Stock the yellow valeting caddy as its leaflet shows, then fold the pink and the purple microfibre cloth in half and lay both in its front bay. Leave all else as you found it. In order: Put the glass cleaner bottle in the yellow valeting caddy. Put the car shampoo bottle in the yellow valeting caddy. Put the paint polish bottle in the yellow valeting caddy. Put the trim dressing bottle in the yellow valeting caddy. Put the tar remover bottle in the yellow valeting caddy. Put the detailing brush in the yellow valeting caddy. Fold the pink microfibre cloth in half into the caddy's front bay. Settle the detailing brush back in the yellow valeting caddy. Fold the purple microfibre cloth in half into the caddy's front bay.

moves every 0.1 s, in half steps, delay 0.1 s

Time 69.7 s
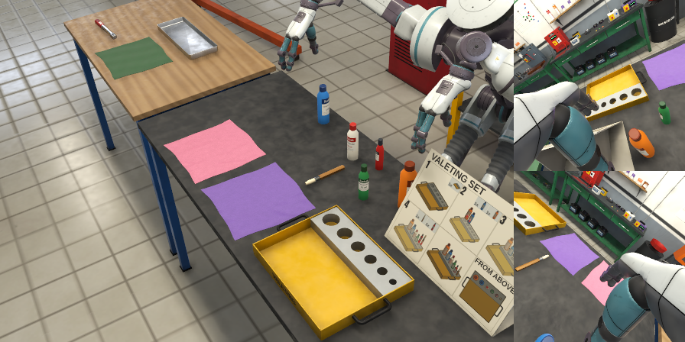C539 R519755712500600500427500432119t521486652i530630654m506630655e566729838 L604751582500600500573500569119t522514652i530370654m506370654e720746563

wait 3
R500502500 L500502500
Re499494503 Le504494501
hold
Re499490503 Le506490500
hold
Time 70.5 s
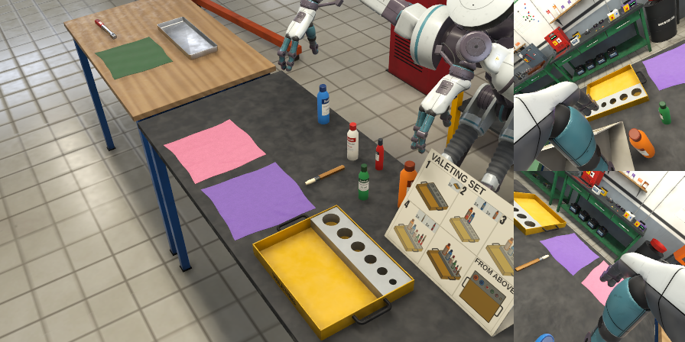C539 R520755712500600501427501432119t521486652i530630654m506630655e566728838 L604751582500600500573500569119t522514652i530370654m506370654e721745563

Re501488502 Le507488502
Re499488503 Le509488501
Re499486504 Le509484501
Re499488503 Le509486501
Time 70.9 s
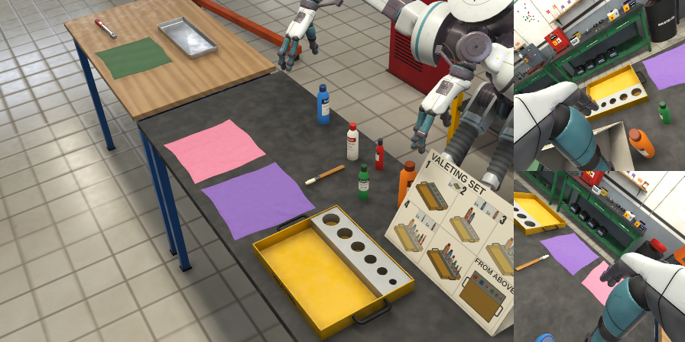C539 R519755712500600500427500432119t521486652i530630654m506630655e566725839 L604751582500600500573500569119t522514652i530370654m506370654e723742563

R500502500e499486504 L500502500e509486501
Re497484505 Le509484501
Re497484505 Le509482501
Re499484504 Le511480501
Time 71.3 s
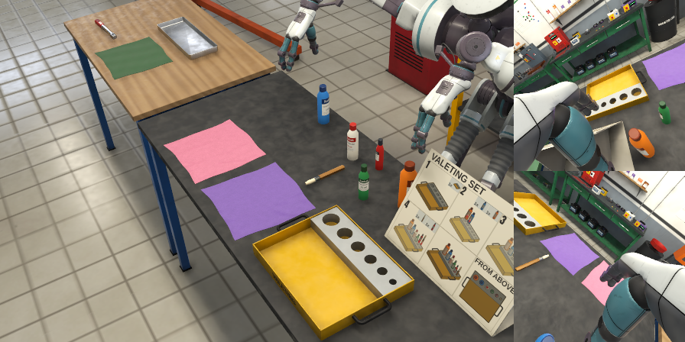C539 R519755712500600500427500432119t521486652i530630654m506630655e565722840 L604751582500600500573500569119t522514652i530370654m506370654e725739564

Re499482504 Le511480503
Re497480505 Le511478503
Re497480505 Le511478503
Re499480504 L500502500e511478503
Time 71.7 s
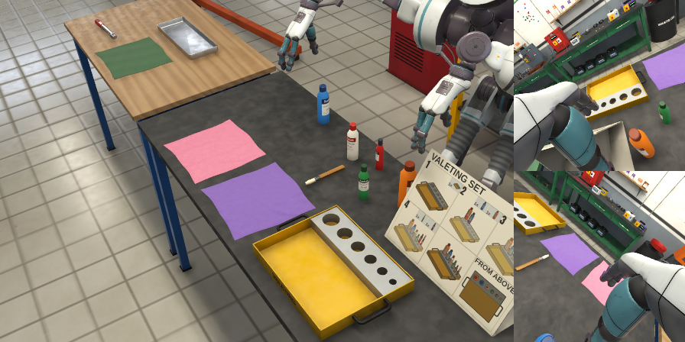C539 R520755712500600501427501432119t521486652i530630654m506630655e565717841 L604751582500600500573500569119t522514652i530370654m506370654e727734564

Re499480503 Le509480503
Re499478503 Le509478503
Re499476503 L501500502e509476503
R500502500e499474503 Le509476503
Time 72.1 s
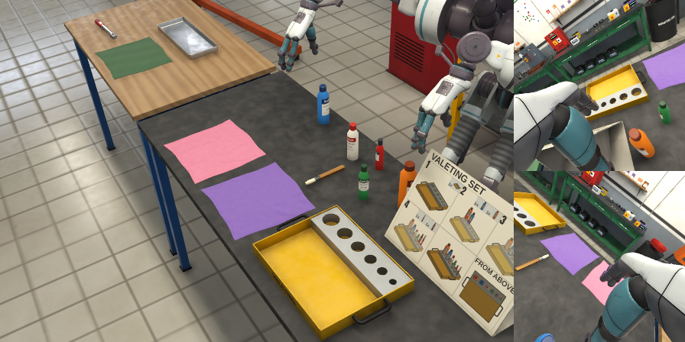C539 R519755712500600501427501432119t521486652i530630654m506630655e565712842 L604751582500600500573500569119t522514652i530370654m506370654e729729565

Re499470503 Le511474503
Re499466503 L500502500e512470505
Re501462502 Le512468505
Re501460502 Le512468505
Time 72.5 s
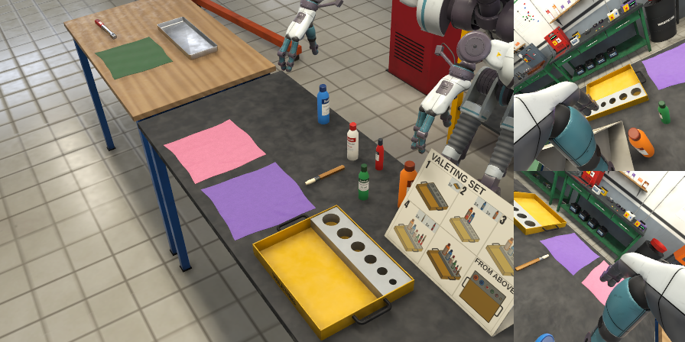C539 R519755712500600501427501432119t521486652i530630654m506630655e565705842 L604751582500600500573500569119t522514652i530370654m506370654e731722566

Re500456500 Le511466507
Re502454499 Le511466507
Re501452497 Le511468507
Re501452497 Le509470508
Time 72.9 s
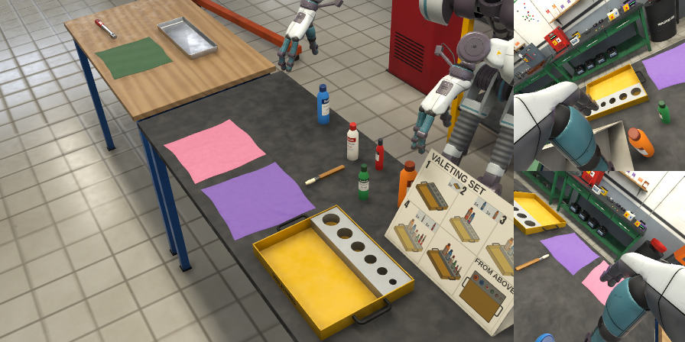C539 R519755712500600501427501432119t521486652i530630654m506630655e565694842 L604751582500600500573500569119t522514652i530370654m506370654e733715567

Re501448496 Le509468510
Re500448494 Le509470510
Re502448493 L501500502e509468510
R500500500e501450491 Le507472510
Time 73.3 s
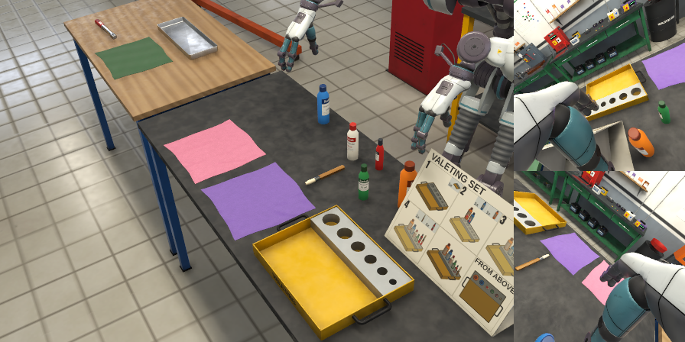C539 R519755712500600501427501432119t521486652i530630654m506630655e565682841 L604751582500600500573500569119t522514652i530370654m506370654e734708570

Re501452491 Le507472510
Re501454491 L500496500e507472510
Re501458489 Le506476511
R500498500e501462491 L500496500e506476511
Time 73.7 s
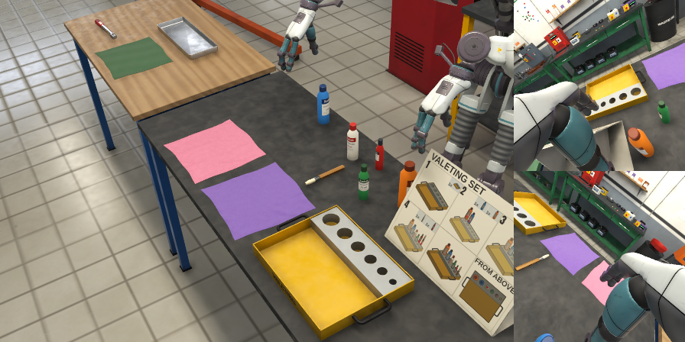C539 R520756712500600501427501432119t521486652i530630654m506630655e566672838 L604751582500600500573500569119t522514652i530370654m506370654e736702572

R500496500e501466491 Le506478511
Re501470491 Le505482509
Re502474493 Le504484507
R500498500e503480495 L500498500e504486507
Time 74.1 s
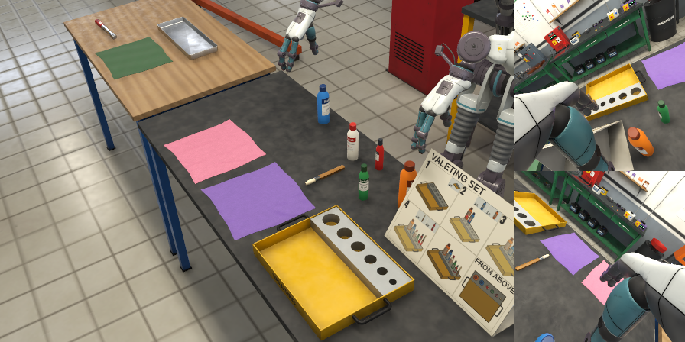C539 R519755712500600501427501432119t521486652i530630654m506630655e566664836 L604751582500600500573500569119t522514652i530370654m506370654e736698574

R500496500e501484496 L500496500e504488507
Re501486497 L500492500e504490505
R500498500 Le503494503
hold
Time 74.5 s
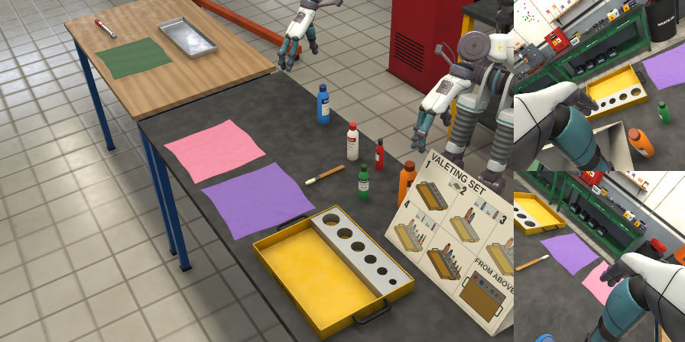C539 R520755712500600501427501432119t521486652i530630654m506630655e566661835 L604751582500600500573500569119t522514652i530370654m506370654e736696575

hold
hold
hold
hold
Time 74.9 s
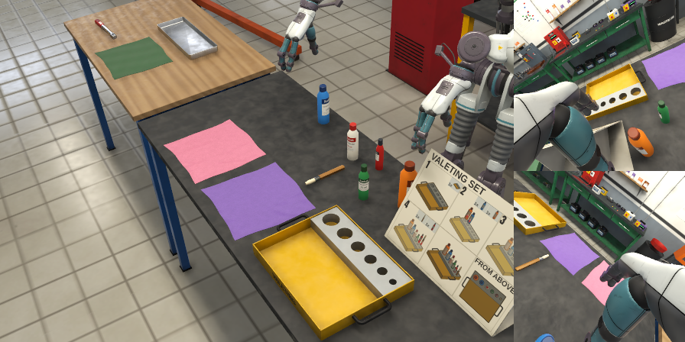C539 R519755712500600501427501432119t521486652i530630654m506630655e566661835 L604751582500600500573500569119t522514652i530370654m506370654e737696575

hold
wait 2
R499498503
R499498504
R498498507500502500500
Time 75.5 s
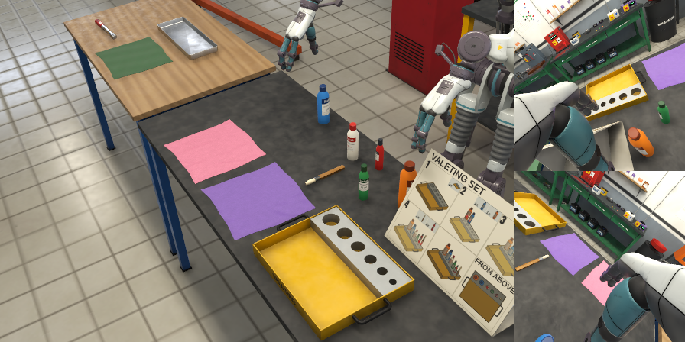C539 R519755712500600500427500432119t521486652i530630654m506630655e566662836 L604751582500600500573500569119t522514652i530370654m506370654e737696575

R499498509
R497498509500502500500e505502509
R495498510498504501500e507496508
R495496512498504501500
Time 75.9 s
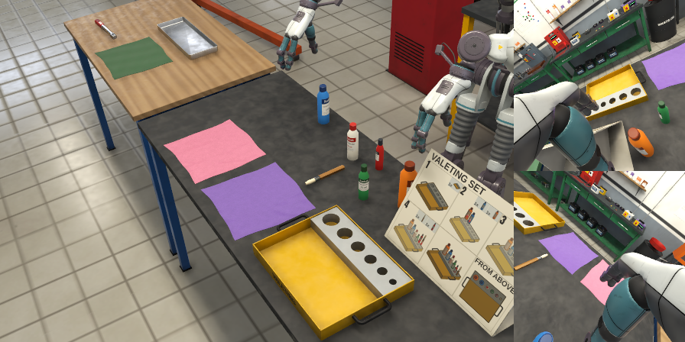C539 R518755714500600500425500433119t521486652i530630654m506630655e567662837 L604751582500600500573500569119t522514652i530370654m506370654e737696575

R496496514500504500500
R495498516499504498500
R495498516497504499500e509506514
R495500516498506501500e508504512
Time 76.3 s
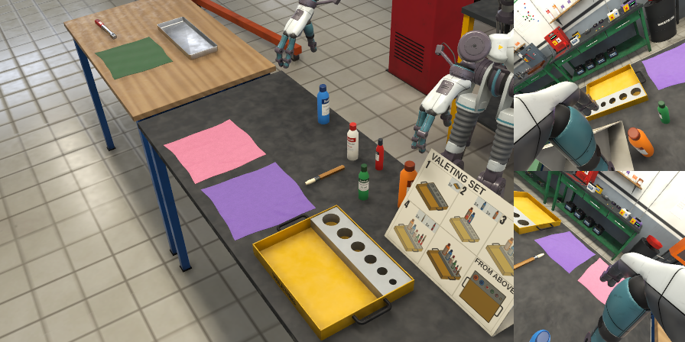C539 R517754717501600499423500436119t521486652i530630654m506630655e569664840 L604751582500600500573500569119t522514652i530370654m506370654e737696575

R495498518500506500500e509506516
R496502520499506498500e509508516
R495500518497506499500e512506517
R495498518497506499500
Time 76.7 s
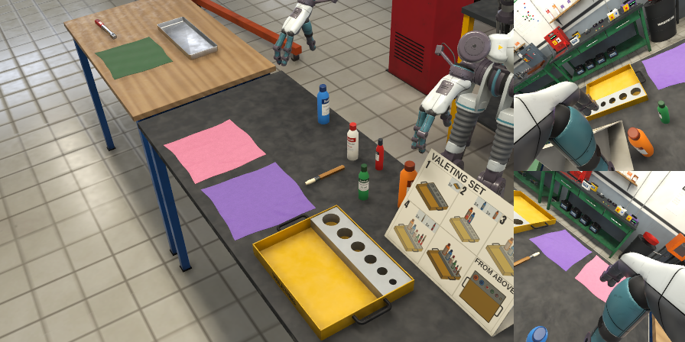C539 R517754721501600498421500439119t521486652i530630654m506630655e571665844 L604751582500600500573500569119t522514652i530370654m506370654e737696575

R496502520497506499500
R495500518497506499500
R498504520497506499500
R498506520497506497500
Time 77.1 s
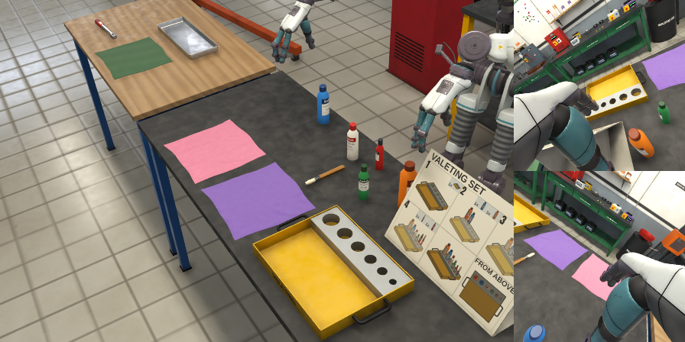C539 R516755725502600495418499443119t521486652i530630654m506630655e573669848 L604751582500600500573500569119t522514652i530370654m506370654e737696575

R499504517497506497500e509516516
R500506515497506497500e507522515
R500508515497506497500e507526517
R502510512497506497500e507524515
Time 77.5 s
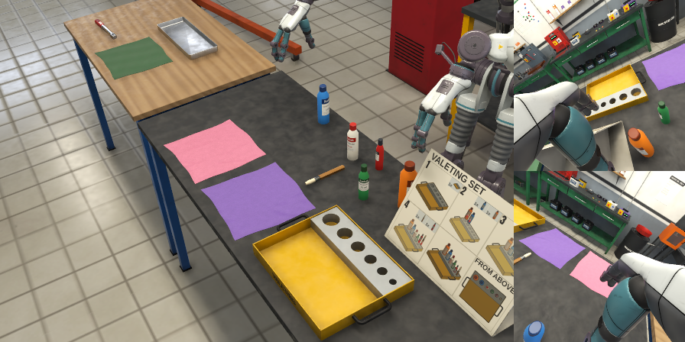C539 R516756728504600492416500446119t521486652i530630654m506630655e575674852 L604750582500600500573500569119t522514652i530370654m506370654e737696575

R503510510497506497500e506524513
R504508507497506497500e507526515
R506508505497504497500e504532511
R507510502496504495500e504532511
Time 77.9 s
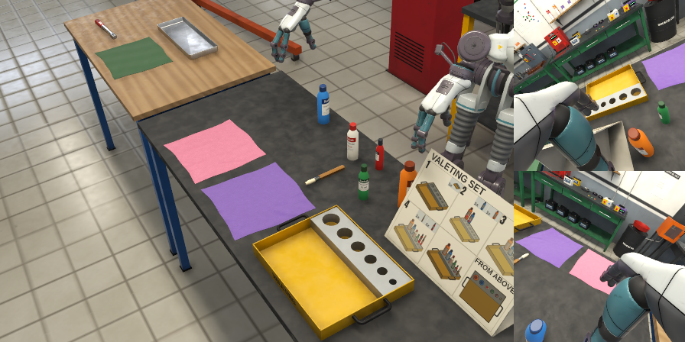C539 R517758730507599490413501450119t521486652i530630654m506630655e576679855 L604751582500600500573500569119t522514652i530370654m506370654e737696575

R506512500494504495500e502532508
R510516497494504495500e502530508
R508508491494502495500e502530508
R512514490496502495500e496536501
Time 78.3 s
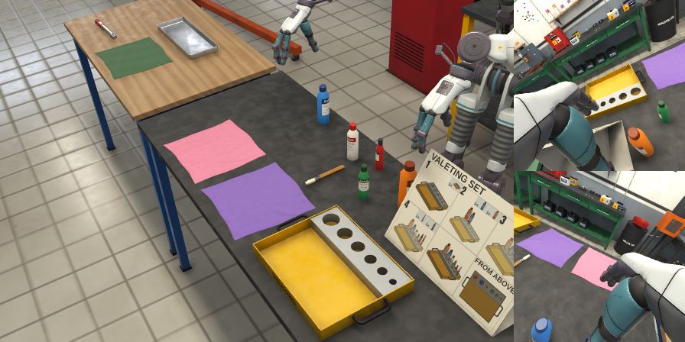C539 R519761729510598485412502452119t521486652i530630654m506630655e577686857 L604750582500600500573501569119t522514652i530370654m506370654e737696575

R512514486496502495500e496532499
R512506484497502497500e495530497
R517516482496500495500e490534495
R515510476494500495500e492532494 Le501494502
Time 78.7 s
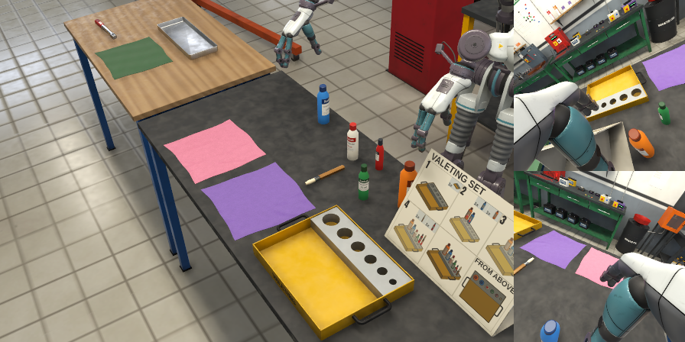C539 R522764726514597482412504453119t521486652i530630654m506630655e576693856 L604751582500600500573500569119t522514652i530370654m506370654e737696575

R515508474496500495500
R518514471496498495500
R516506470497496497500
R517504469497496497500
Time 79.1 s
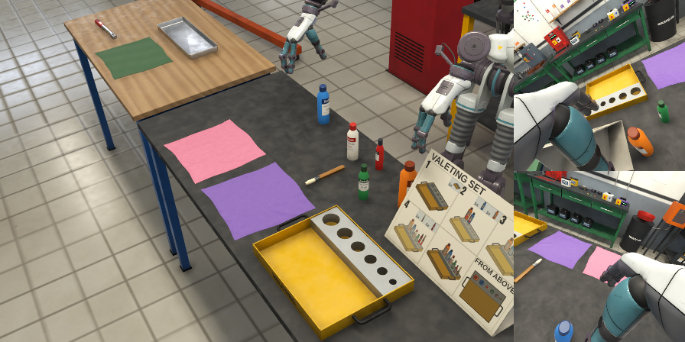C539 R525765720517596479412505452119t521486652i530630654m506630655e573700854 L604750582500600500573500569119t522514652i530370654m506370654e737695575

R519506467497498497500e484524482 Le499500498
R520504464497498497500e484520482
R522498457497496497500e479518475 Le500508500
R523496455497494499500e479518473
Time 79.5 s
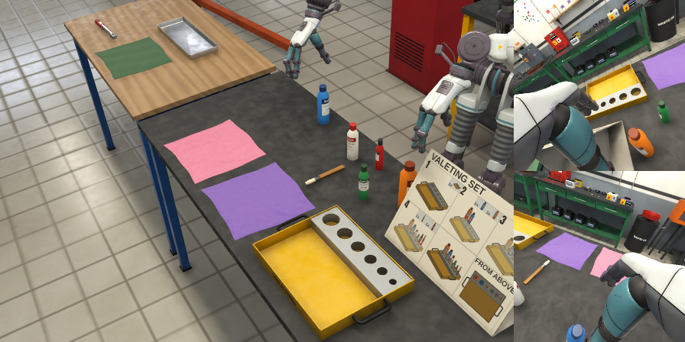C539 R529766713519596478413506450119t521486652i530630654m506630655e570704850 L604750582500600500573500569119t522514652i530370654m506370654e737695575

R523504459499494498500e479518475
R521496462499494498500e479508475
R520496464499494498500e479506473
R521496462500494500500e479506473
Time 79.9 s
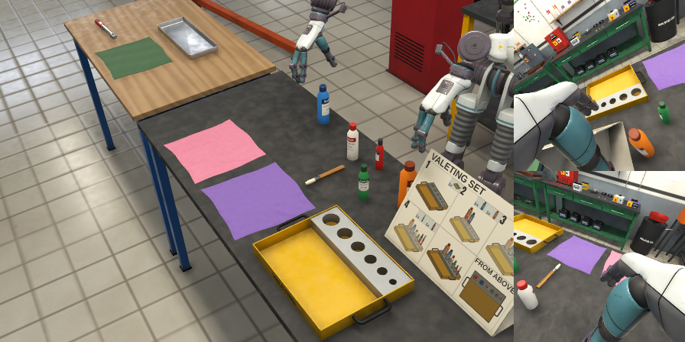C539 R535766704522595478416507446119t521486652i530630654m506630655e565707844 L604751582500600500573500569119t522514652i530370654m506370654e736697575

R520492464500494500500e481502473
R520490464500494500500e481498473
R521496466501494502500e480496471
R521492466501494502500e480494471
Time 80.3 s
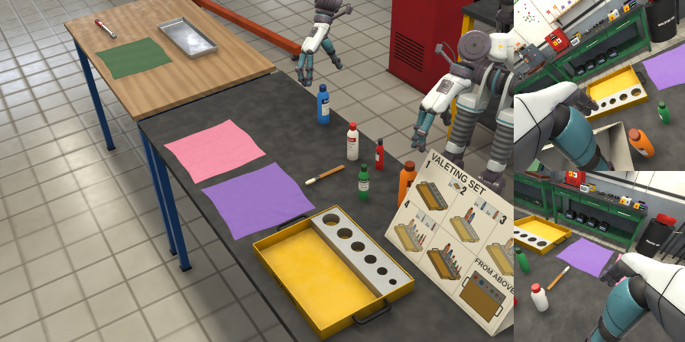C539 R539764697523595480418507443119t521486652i530630654m506630655e561707838 L604751582500600500573500569119t522514652i530370654m506370654e737696575

R517490469503494501500e480490471
R516490470503494503500e480490471
R516488472503494503500e483486472
R517488474503494503500e483484472
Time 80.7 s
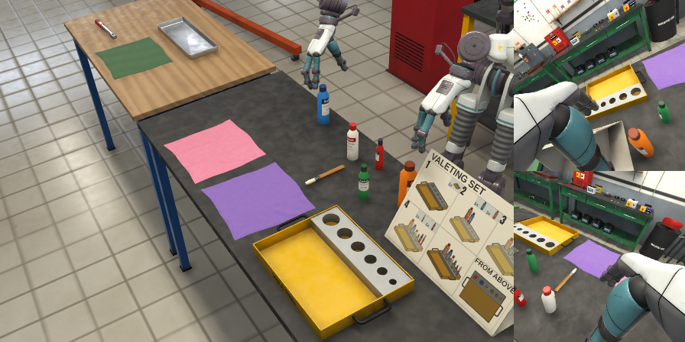C539 R543762690521596482421506439119t521486652i530630654m506630655e557705832 L604751582500600500573500569119t522514652i530370654m506370654e737696575

R514488477504496505500e484482476
R512492479504496505500e486482475
R512486477504494505500e486478477
R511488482504496505500e488476476
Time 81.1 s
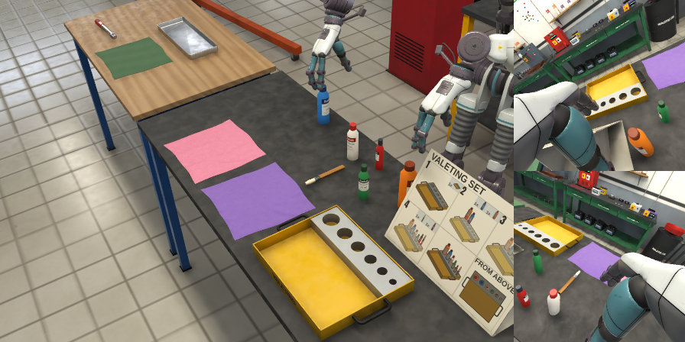C539 R545760685518597485423505436119t521486652i530630654m506630655e554700826 L604750582500600500573500569119t522514652i530370654m506370654e737696575

R512490484504496505500e488478476
R508486485504496505500e491476478
R506488487506496505500e491476478
R506486487504498505500e491472480
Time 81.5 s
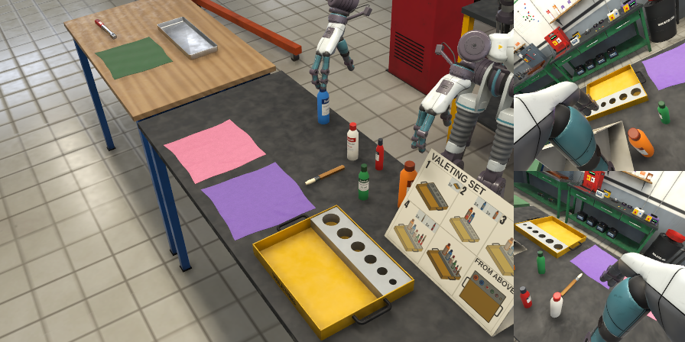C539 R547757682515598489425504434119t521486652i530630654m506630655e552695821 L604750582500600500573500569119t522514652i530370654m506370654e737696575

R506490492504498505500e493474479
R504490492504496507500e495476483
R502486493504498507500e495474485
R503490495504498505500e496474482
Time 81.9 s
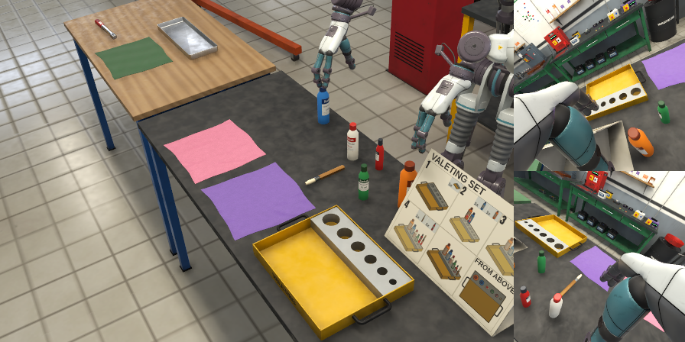C539 R548755680511599492426503433119t521486652i530630654m506630655e550689818 L604750582500600500573500569119t522514652i530370654m506370654e737696575

R501490496504498505500e498476486
R501486496504498505500e498476488
R499492498504500505500e498478486
R499494498504500505500e498480488
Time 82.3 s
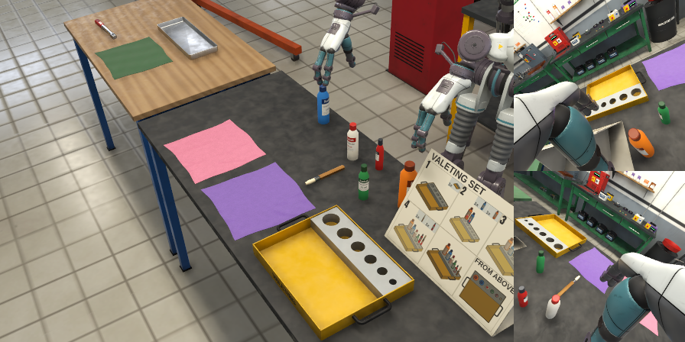C539 R548753680507600495426502432119t521486652i530630654m506630655e550684815 L604751582500600500573500569119t522514652i530370654m506370654e736697575

R497490499504500505500e499480492
R497488499504500505500e499478492
R500496500503500503500e499482492
R500492500503498503500e501484496
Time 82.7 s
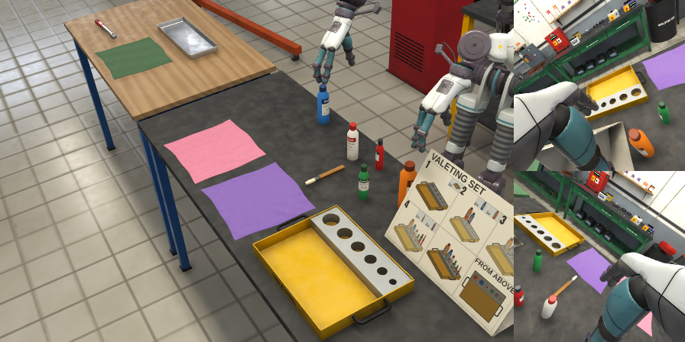C539 R548751679504600498426501432119t521486652i530630654m506630655e550680813 L604751582500600500573500569119t522514652i530370654m506370654e737697575

R498490501503500503500e501486496
R498496501503500503500e499488492
R498496501e501490496
R498496501501500502500e501490497
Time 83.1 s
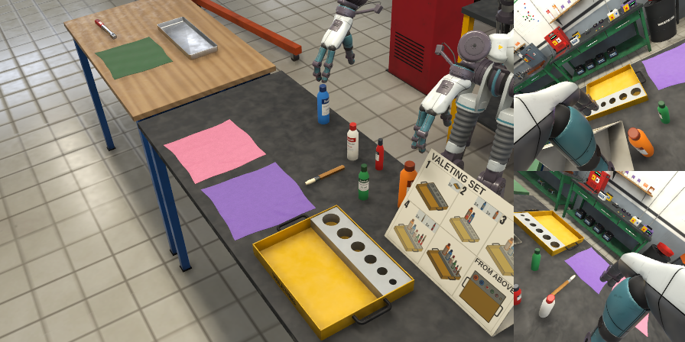C539 R547750680501600499427501432119t521486652i530630654m506630655e550678812 L604751582500600500573500569119t522514652i530370654m506370654e737696575

R498496501501500502500
hold
hold
hold
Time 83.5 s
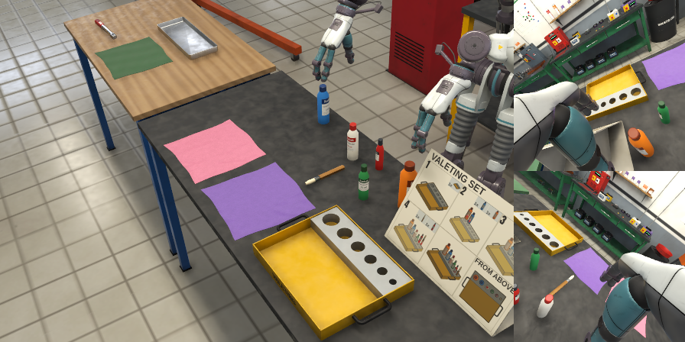C539 R547749680500600500427500432119t521486652i530630654m506630655e550677812 L604750582500600500573500569119t522514652i530370654m506370654e737696575

R491516511501508502500t500501500i500499500m500499500 L508504493498500501500
R483532526501516502500t500504501i500496501m500495500 L515506487496500499500
R483542539501524502500t500507501i500493501m500492500 L518506484
R484542547501532504500t500509501i500491501m500490500 L517504486497500499500
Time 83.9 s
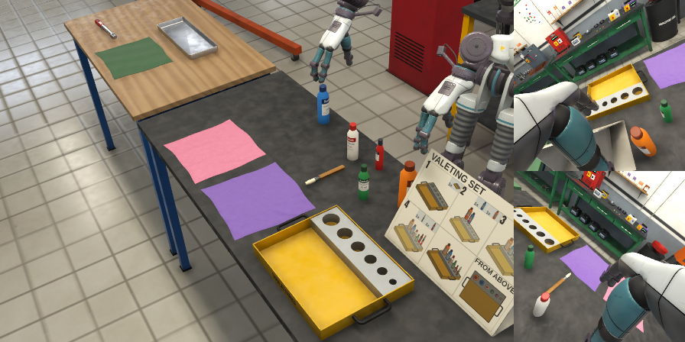C539 R544755685499600500420499440115t522490653i530625655m506626654e550680814 L606751580500600498573501569119t522514652i530370654m506370654e739697575

R486540549501534504500t500511500i500490500m500489500e503510510 L510502493
R487536546503534503500t500511500i500490500m500489500
R489530543503536501500t500511500i500490500m500489500
R491534545500536500500t500506500i500489500m500489500
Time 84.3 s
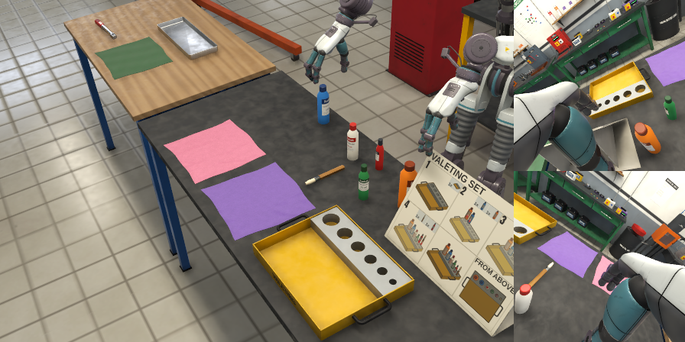C539 R541762695498600501407498463088t522504653i530612655m506612654e551683817 L608752579501600497573502569119t522514652i530370654m506370654e741697575

R491534545500536500500t500506500i500496500m500495500
R491536549500536500500t500505500i500497500m500496500
R491540557500536500500i500498500e504514513
R490544562499532498500t500506500i500495500m500497500e509516522
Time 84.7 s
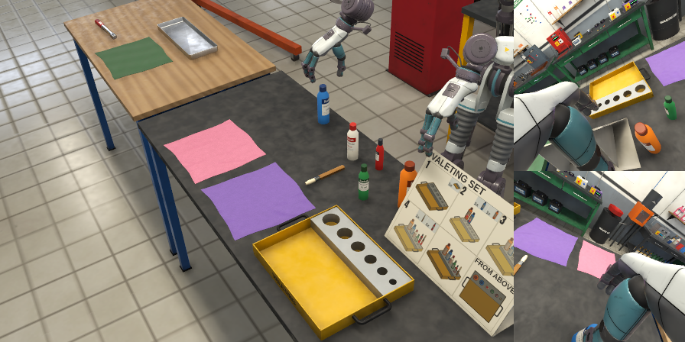C539 R539770706498600501401498490075t522510653i530606655m506605654e551687820 L608752579501600497573502569119t522514652i530370654m506370654e741697575

R492538553499526498500t500501500i500500499m500499500
R494532540501518497500t500503500i500499500m500499500
R498518520t500499500i500501500
R499506504500502500500
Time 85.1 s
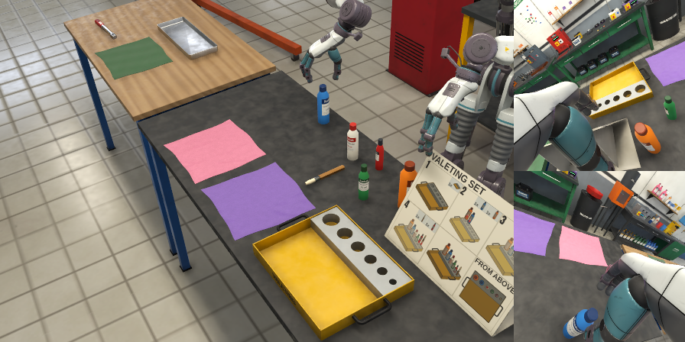C539 R538777715500600500400500504071t522513653i530604655m506604655e553690824 L608752579501600497573502569119t522514652i530370654m506370654e741697575

hold
hold
R500524500t500502500i500498500m500498500
R500552500t500505500i500495500m500495500e493526492
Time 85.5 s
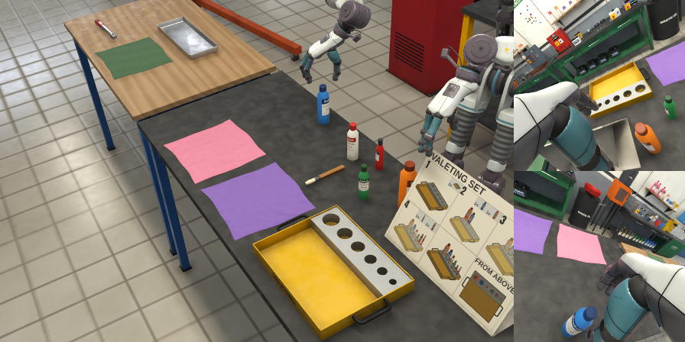C539 R538777714500600500400500504071t522512653i530604655m506604655e553690824 L608752579501600497573502569119t522514652i530370654m506370654e741697575

R500574500m500495500e491536484
R498578501t500505500i500495500m500495500
R498564501t500504500i500495500m500495500
R503546501500500500500t500504500i500495500m500495500
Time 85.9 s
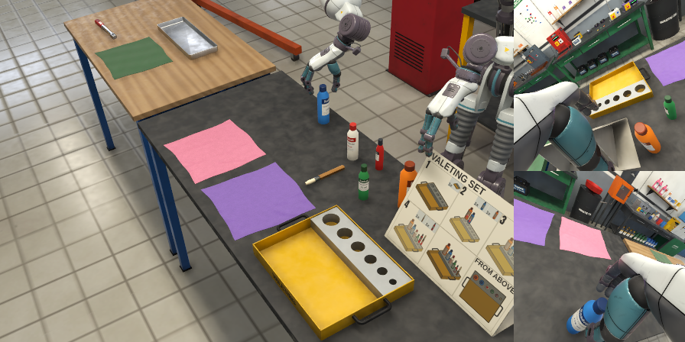C539 R537794715500600500400500504059t522518653i530598655m506597655e551697820 L608752579501600497573502569119t522514652i530370654m506370654e741697575

R503522501t500504500i500495500m500495500
Rt499504500i500495500m500495500
Rt499504500i500495500m500495500
Rt500504500i500495500m500495500
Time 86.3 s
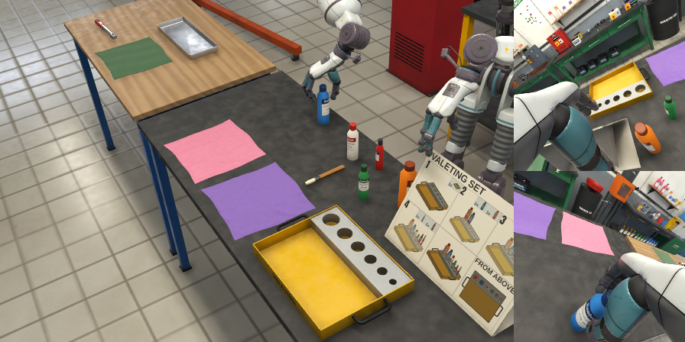C539 R538797715500600501400500504050t521522653i530592655m506592655e550698819 L608752579501600497573502569119t522514652i530370654m506370654e741697575

Rt500504500i500495500m500495500
Rt500504500i500495500m500495500
Rt500504500i500495500m500495500
Rt500501500i500499500m500495500
